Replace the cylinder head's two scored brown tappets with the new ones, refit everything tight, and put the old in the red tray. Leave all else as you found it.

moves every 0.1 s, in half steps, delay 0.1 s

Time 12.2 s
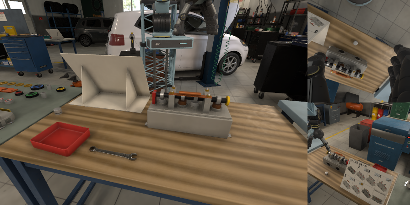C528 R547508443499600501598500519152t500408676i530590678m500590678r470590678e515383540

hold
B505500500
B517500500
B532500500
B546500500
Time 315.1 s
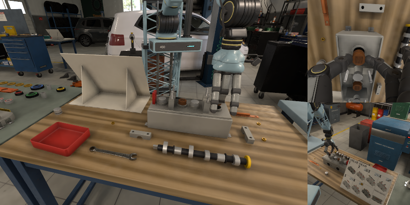C528 R561563378498600501478501402026t500474675i530602673m500524677r470603673e542414459

R500480500
R500462500t500518494m500471488r500497501
R497452500r500496501
R493454501
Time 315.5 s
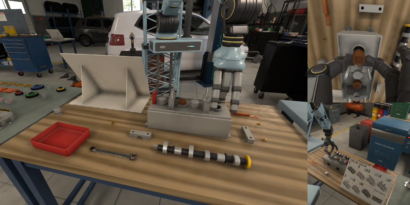C528 R561560378499600501478501402026t500474675i530599675m500524677r470598675e542412461

R485460497
R478462495
R471468494500500500500
R464472492
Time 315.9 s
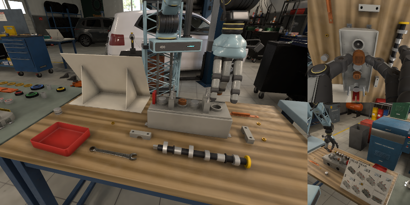C528 R559551378499600501478501402026t500474675i530599675m500524677r470594676e539408464

R455478491
R450482490
R443488489e466496497
R436494487
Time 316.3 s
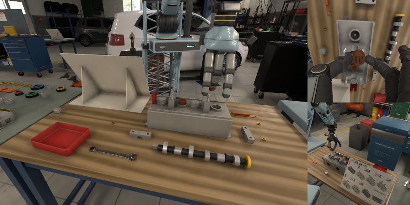C528 R550546376499600501478501402026t500474675i530599675m500524677r470594676e535406466

R427498486500502500500
R420502484
R415506484
R408510482
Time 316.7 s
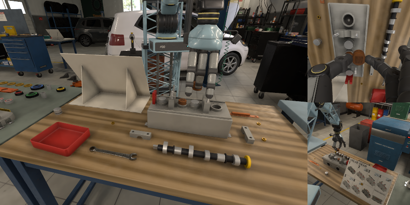C528 R536545373499600501477501403026t500474675i530599675m500524677r470594676e528406465

R401516480498502501500
R394518478
R385522477
R379526475500502500500
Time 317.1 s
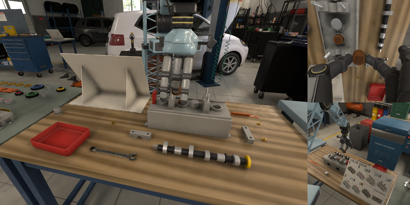C528 R519548369499600501477501403026t500474675i530599675m500524677r470594676e519409461

R377526476
R377526476
R377526476498502501500
R376528475
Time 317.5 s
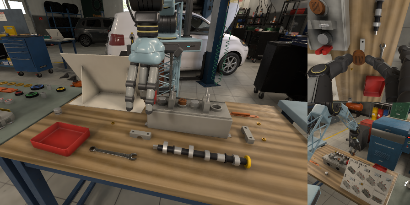C528 R491554364499600502476501403026t500474675i530599675m500524677r470594676e506416456

R377528476498502501500
R377526476
R377526476498502501500
R379526475
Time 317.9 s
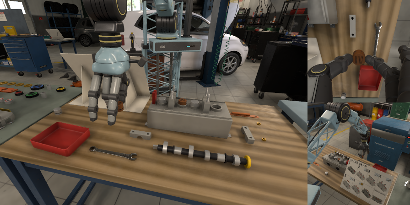C528 R466559359499600502475501403026t500474675i530599675m500524677r470594676e494426451

R384526476t500517494m500472489
R391524477498502501500
R405526481
R419528485
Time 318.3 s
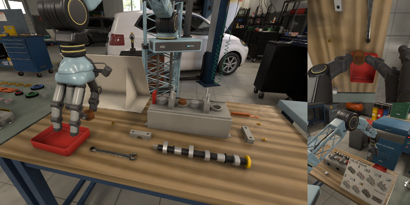C528 R442565354499600502474501404026t500474675i530599675m500524677r470594676e481439447

R431530488
R443532489
R455534491498502501500
R468534493
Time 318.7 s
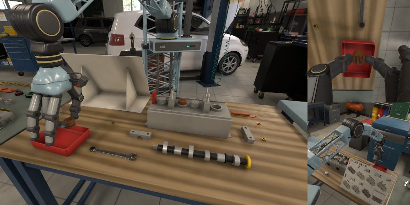C528 R428570352499600502473501404026t500474675i530599675m500524678r470594676e473450444

R480534496
R487532498
R494520500
hold
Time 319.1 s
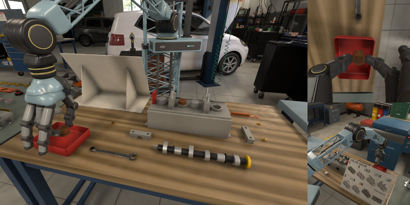C528 R422578350498600501472501404026t500474675i530599675m500524678r470594676e470458442

hold
hold
hold
R499508498
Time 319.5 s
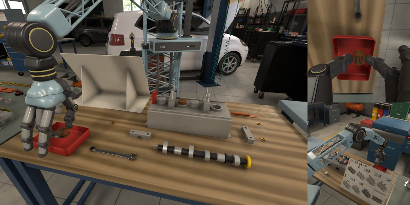C528 R422579350498600501472500404026t500474675i530599675m500524678r470594676e470458442

R497518497
R499530498
R499532498
R500532500
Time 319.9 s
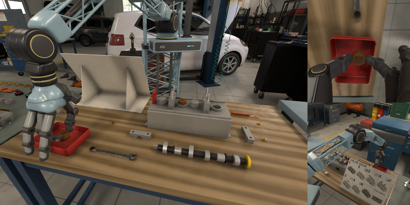C528 R421583350498600501472501404026t500474675i530599675m500524678r470594676e469461441

R500532500
R500526500
R500518500
R501510502
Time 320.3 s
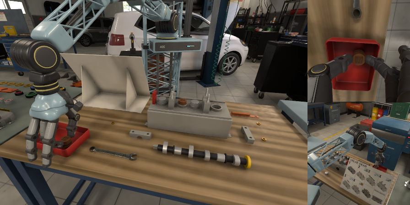C528 R421589350498600501472501404026t500474675i530599675m500524678r470594676e469465440

hold
hold
R500504500502500499500t500513496m500479493
Rt500504499m500493498
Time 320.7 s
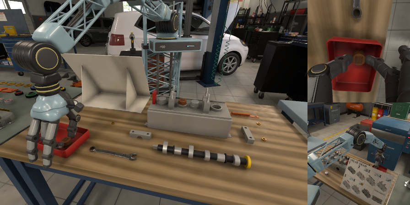C528 R421590350498600501472500404026t500474675i530599675m500524678r470594676e469465440

Rt500499500m500501500
hold
Rm500501500
R500500500t500500499m500501500
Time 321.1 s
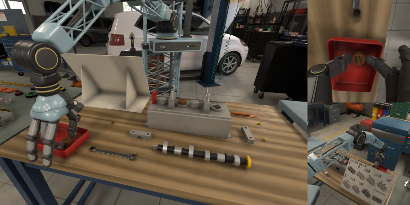C528 R421590350498600501472500404030t500472676i530599675m500525678r470594676e469465440

R500488500t500498500i500503498m500504500r500504498
R500472500t500493500i500511494m500508500r500512494
R500458500t500491500i500515491m500509500r500516491
R501450502t500493500i500513491m500506500r500520488
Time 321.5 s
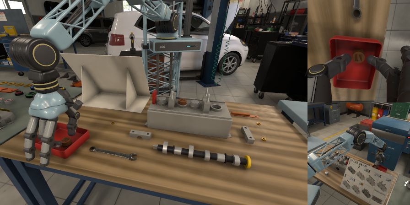C528 R421587350498600501472501404039t500468676i530607671m500531678r470601672e469464441

R501438502i500508494
R501426502t500499500i500505496r500510494
R501428502i500506495r500508494
R504440502
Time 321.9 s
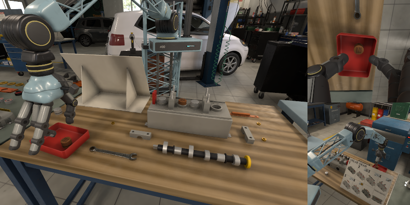C528 R421573350498600501472500404048t500463676i530614666m500535678r470620661e470456443

R510452505500498500500i500505496r500503497e499466514
R515456508500496500500r500504497e500464516
R520456514500494500500i500505496e509458516
R527458516502492499500i500505496r500502498
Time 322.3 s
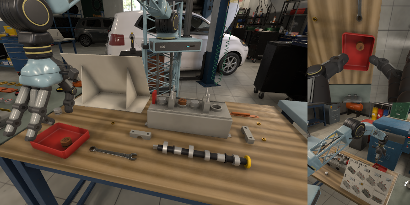C528 R423563351498600501474500403048t500463676i530617664m500535678r470623658e471448446

R534460518502490499500i500505496r500501499
R536462524500488500500i500505496
R542464527500488500500i500504496
R550466531500486500500
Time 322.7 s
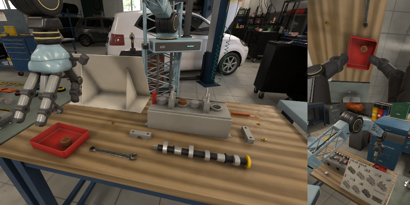C528 R430556355498600500481500402048t500463676i530622659m500535678r470625657e474438450

R556468534502484499500
R559470539502484499500
R564470540503482500500
R571472542501480502500
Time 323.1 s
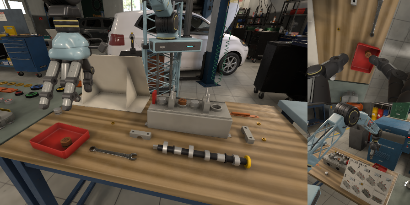C528 R441549363498600500492500400048t500463676i530624657m500535678r470625657e479426456

R579474546500478500500
R581474552502476499500
R588474556502474499500
R596476560502472499500
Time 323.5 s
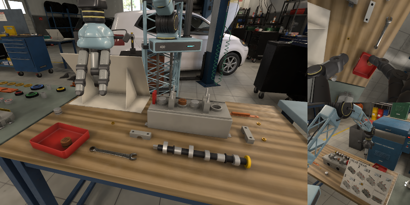C528 R455544371498600500507500400048t500463676i530624657m500535678r470625657e487413465

R606476565502470499500
R608476568503470500500
R608476568503468500500
R608476568502468499500
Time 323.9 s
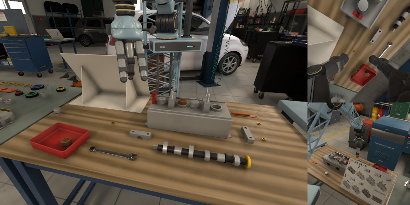C528 R479539386498600499530500405048t500463676i530624657m500535678r470625657e495401476

R610474569502468499500
R607476569502470499500
R604478563503470500500
R596480560502472499500
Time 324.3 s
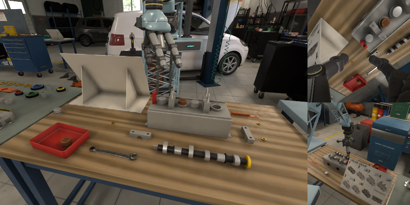C528 R501534400498600499551500414048t500463676i530624657m500535678r470625657e505391488

R589484555502474499500
R581488552502478499500
R574492547502478499500
R569496544502480499500
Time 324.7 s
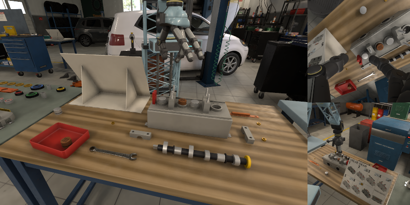C528 R517531410498600499564500423048t500463676i530624657m500535678r470625657e512385498

R564500540502482499500
R561504537502482499500
R556508534502484499500
R547512531500486500500
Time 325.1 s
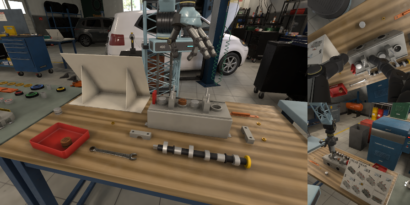C528 R532531419498600499575500434048t500463676i530624657m500535678r470625657e516383503

R542516527500488500500
R535518523500490500500
R522512513502494499500
hold
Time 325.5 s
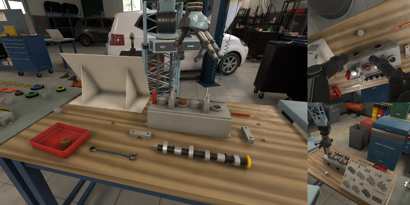C528 R540534424498600499580501440048t500463676i530624657m500535678r470625657e519382504

R500500500
R500500500500500500500
hold
hold
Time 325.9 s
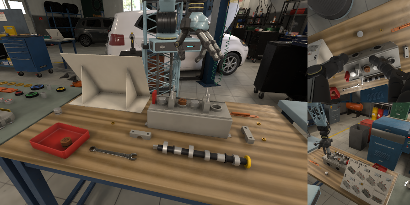C528 R540535424498600499581501441048t500463676i530624657m500535678r470625657e519383503

R508512506500498500500
R519524513500494500500
R522534513500494500500
R516540510500496500500e497512471
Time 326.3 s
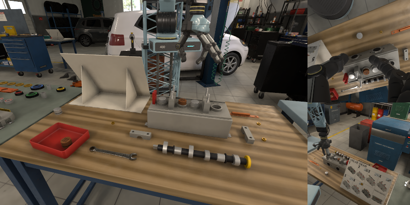C528 R543538426498600499582501443048t500463676i530624657m500535678r470625657e519383502

R507550505500498500500e495516460
R503562503
R501586502
R501610502
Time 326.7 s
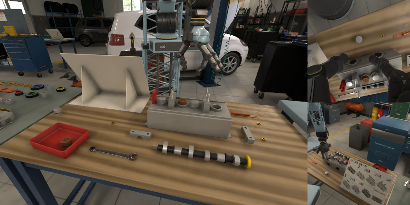C528 R544549427498600499583501444048t500463676i530624657m500535678r470625657e519386494

R500624500
R500620500
R500592500
R500562500
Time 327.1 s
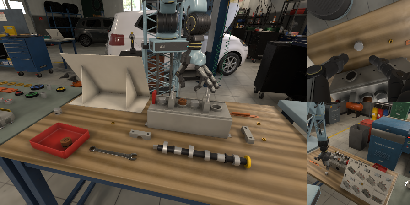C528 R544573427498600500583502444048t500463676i530624657m500535678r470625657e523398475

R499530498
hold
hold
hold
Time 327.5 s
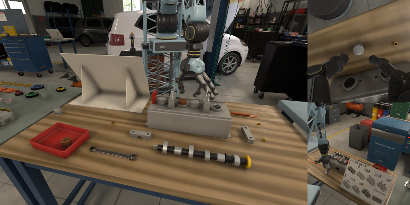C528 R544579427498600499583501444048t500463676i530624657m500535678r470625657e526403468

R503518503
R504534505502500499500
R503538503
R499528498
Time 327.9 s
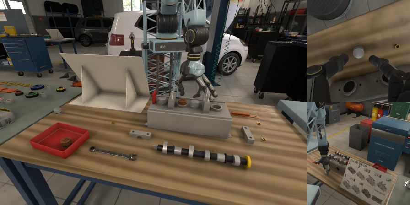C528 R545584427499600500583501444048t500463676i530624657m500535678r470625657e527405466

R498524501
R500522500
R500522500
R500520500
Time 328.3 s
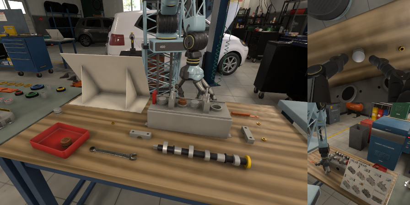C528 R545588427499600500583501444048t500463676i530624657m500535678r470625657e529409462

R500512500
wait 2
Rt500501500m500499500
Rt500505500m500495500
Rt500508500m500492500
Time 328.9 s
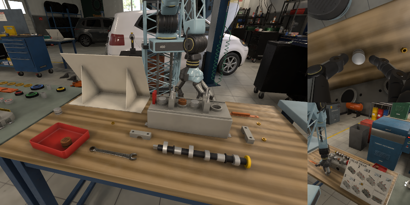C528 R545591427499600500583501444048t500463676i530624657m500535678r470625657e530411460

Rt500511500m500490500
Rt500502500m500497500
Rt500509498i500496504m500487496r500496504
Rt500516495i500493506m500475491r500493506
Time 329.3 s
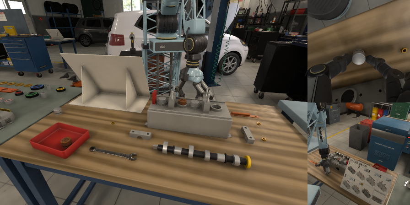C528 R545591427499600500583501444031t500472676i530624657m500526678r470625657e530411460

Rt500522492i500493506m500468487r500493506
Ri500492506m500470487r500492506
R500494500t500522492i500492506m500470487r500492506
R500486500i500492506r500492506
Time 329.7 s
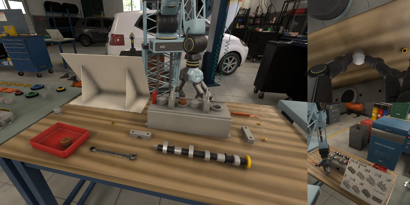C528 R545591427499600500583501444026t500474675i530617663m500523677r470617663e530411460

R500476500t500521492i500492505r500492505
R500470500i500492505r500492505
R500470500i500492504r500493504
R500476500i500492504r500493504
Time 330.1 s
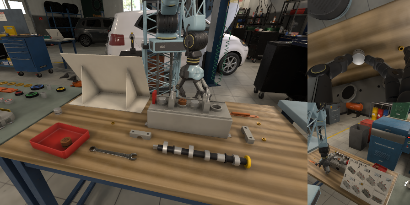C528 R545587427499600500583501444026t500474675i530607670m500523677r470607670e529408463

R500484500
Ri500493503m500471488r500495502
hold
Rr500497501
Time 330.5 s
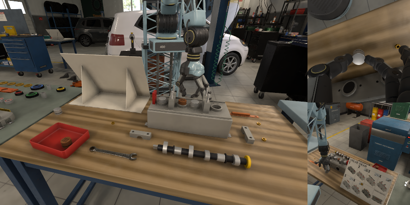C528 R545583428499600500583501444026t500474675i530599674m500523677r470601674e527405465

R500496500t500520493r500496501
R500480500
R500462500
R500442500
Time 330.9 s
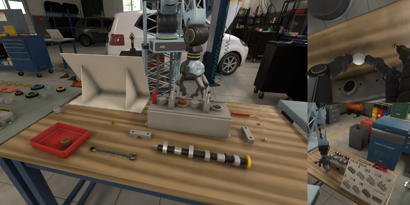C528 R545581427499600500583501444026t500474675i530595676m500523677r470594676e527405466

R500434500
R502436496500502500500
R502446493500506500500
R505454488500508500500
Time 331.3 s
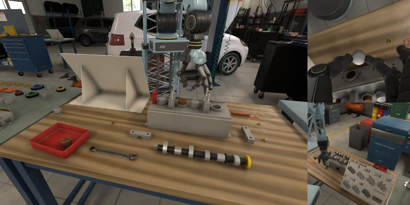C528 R545568427499600499582501443026t500474675i530595676m500523677r470594676e523397476

R504456483503510500500
R506458479502514499500t500519493m500472489
R508460475500518500500
R509462471500520500500
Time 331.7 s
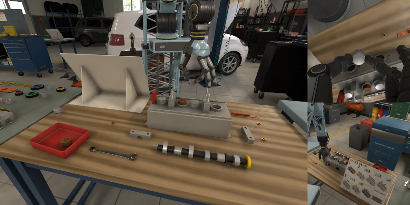C528 R546559424499600500577501436026t500474675i530595676m500523677r470594676e521393482

R513462466500522500500
R511468461500526500500
R513470457500530500500
R518472453502532499500t500518493
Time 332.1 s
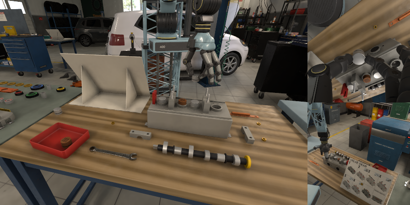C528 R548552416498600500565501424026t500474675i530595676m500523677r470594676e523392484

R518472450500534500500
R518476445500538500500
R521478442500540500500
R520482441500542500500
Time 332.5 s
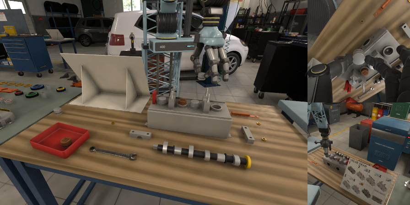C528 R552547407499600500547501412026t500474675i530595676m500523677r470594676e526393482

R519484442500540500500
R518488445500538500500
R517492446500536500500
R516498452499534498500
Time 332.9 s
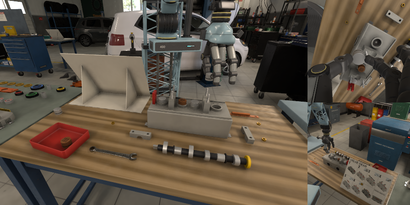C528 R556544395499600501519502402026t500474675i530595676m500523677r470594676e531397477

R515502456497530500500
R513508463500526500500
R513512466500524500500
R510520468500522500500
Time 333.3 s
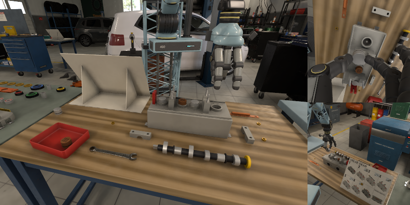C528 R559545385499600502495502400026t500474675i530595676m500523677r470594676e535401471

R509522474497518500500
R507528478497514500500
R506532482500512500500
R504538486500510500500
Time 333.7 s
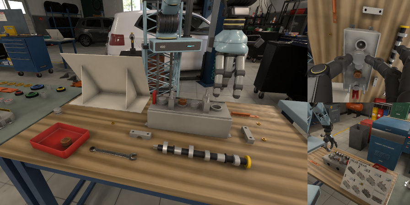C528 R561550380499600501482501402026t500474675i530595676m500523677r470594676e538406466

R503542492
R502542496
R500538500499502498500
R500524500
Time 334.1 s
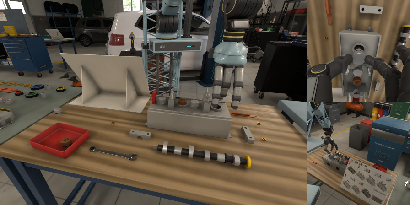C528 R562558378499600502479501402026t500474675i530595676m500523677r470594676e540411461

R498508501500500500500
hold
hold
R500508500
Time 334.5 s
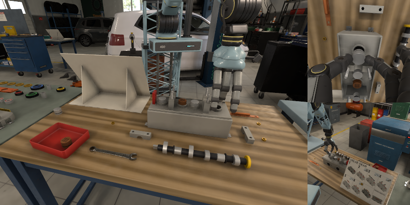C528 R561560378499600501478501402026t500474675i530595676m500523677r470594676e540412460

R500516500
R500522500
R500522500498500501500
R500518500
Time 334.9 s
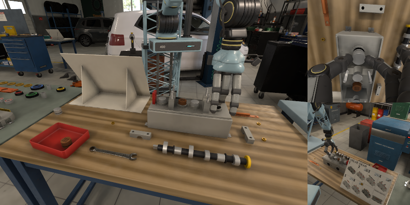C528 R561564378499600501478501402026t500474675i530595676m500523677r470594676e541414458

R501516502
R500512500
R498512501
R500512500
